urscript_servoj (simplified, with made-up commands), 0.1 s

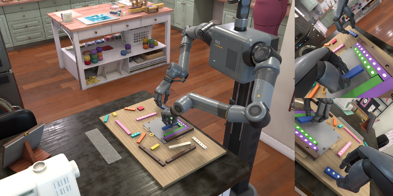R joints -28 73 -30 136 -3 -40 63, 361 -253 57, 3 1 -100, 98 19 3, 24, tips 17 27 123, 25 67 125, 6 67 125, -13 40 66. L joints 41 43 -69 112 61 -46 -12, 442 -37 59, 0 -4 -100, -13 99 -4, 13, tips 17 -31 123, 25 -60 125, 6 -61 124, -13 -42 56. Torso joints 844. Base. Camera 1131 1016 997, -40 -76 -52, -88 48 -2
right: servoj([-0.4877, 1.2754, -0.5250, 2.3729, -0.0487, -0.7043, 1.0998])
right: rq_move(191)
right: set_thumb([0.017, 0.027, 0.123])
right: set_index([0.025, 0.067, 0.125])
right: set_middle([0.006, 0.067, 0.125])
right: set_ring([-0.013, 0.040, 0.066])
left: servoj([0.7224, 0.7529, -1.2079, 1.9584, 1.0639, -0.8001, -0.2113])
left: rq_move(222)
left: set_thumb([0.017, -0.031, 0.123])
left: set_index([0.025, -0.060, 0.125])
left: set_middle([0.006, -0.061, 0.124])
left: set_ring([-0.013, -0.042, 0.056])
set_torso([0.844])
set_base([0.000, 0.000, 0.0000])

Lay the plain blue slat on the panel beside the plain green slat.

right: servoj([-0.4845, 1.2741, -0.5268, 2.3718, -0.0472, -0.7056, 1.0988])
right: set_thumb([0.017, 0.026, 0.123])
right: set_ring([-0.013, 0.041, 0.066])
left: servoj([0.7346, 0.7475, -1.2127, 1.9516, 1.0908, -0.8056, -0.2399])
left: rq_move(255)
left: set_thumb([0.018, -0.041, 0.121])
left: set_index([0.024, -0.054, 0.124])
left: set_middle([0.006, -0.058, 0.123])
set_base([0.000, 0.000, -0.0006])
